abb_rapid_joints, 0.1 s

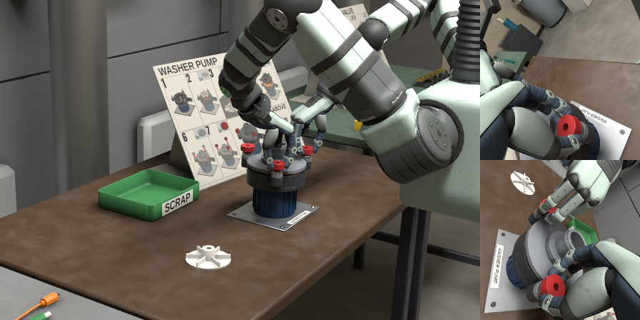R joints 139 36 57 134 36 0 -41, 391 -52 135, -1 -1 -100, 63 78 -1, 21, tips 11 23 104, 20 55 105, 5 57 105, -8 34 51. L joints 146 20 23 113 -11 -47 -92, 392 72 136, -1 0 -100, 37 93 0, 21, tips 13 -21 105, 20 -55 105, 5 -56 105, -8 -34 51. Torso joints 657. Base. Camera -331 1405 643, 49 -81 -32, -85 -53 3
T_ROB_R: MoveAbsJ [139.3,35.6,56.7,134.0,36.1,-0.2,-41.3], vmax, fine, tool0;
T_ROB_R: g_MoveTo 20.7;
T_ROB_R: Set_thumb [11.5,22.7,104.0];
T_ROB_R: Set_index [20.4,55.0,104.9];
T_ROB_R: Set_middle [5.4,57.1,105.1];
T_ROB_R: Set_ring [-8.4,34.0,50.9];
T_ROB_L: MoveAbsJ [145.8,20.1,23.5,112.6,-10.8,-47.0,-92.2], vmax, fine, tool0;
T_ROB_L: g_MoveTo 21.4;
T_ROB_L: Set_thumb [13.1,-21.3,104.5];
T_ROB_L: Set_index [20.4,-54.6,105.3];
T_ROB_L: Set_middle [4.6,-56.0,104.9];
T_ROB_L: Set_ring [-8.5,-33.8,50.9];
Set_torso [657.1];
Set_base [0.0,0.0,0.0];

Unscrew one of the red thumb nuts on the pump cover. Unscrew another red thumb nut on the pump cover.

T_ROB_R: MoveAbsJ [133.9,38.5,55.9,124.1,28.8,-20.6,-74.7], vmax, fine, tool0;
T_ROB_R: g_MoveTo 5.7;
T_ROB_R: Set_thumb [15.5,41.7,98.0];
T_ROB_R: Set_index [19.1,46.1,102.2];
T_ROB_R: Set_middle [5.2,46.3,101.2];
T_ROB_R: Set_ring [-8.4,34.1,49.5];
T_ROB_L: MoveAbsJ [152.4,24.4,23.1,124.2,-4.5,-25.4,-72.0], vmax, fine, tool0;
T_ROB_L: g_MoveTo 6.3;
T_ROB_L: Set_thumb [14.1,-41.3,98.5];
T_ROB_L: Set_index [18.3,-45.7,102.3];
T_ROB_L: Set_middle [4.6,-48.2,101.9];
T_ROB_L: Set_ring [-8.5,-33.8,49.5];
Set_base [-0.1,0.1,0.0];
